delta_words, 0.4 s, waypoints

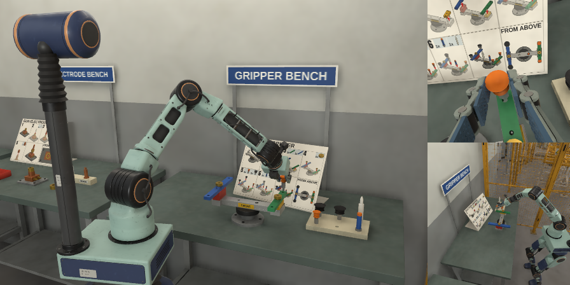R 274 552 1499, 32 63 71, 91 1 -42, 29. Base. Camera 1581, -1 25 97, 100 3 0

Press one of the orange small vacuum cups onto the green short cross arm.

R left 1 down 14 tipnear 1 close 15 B500500500
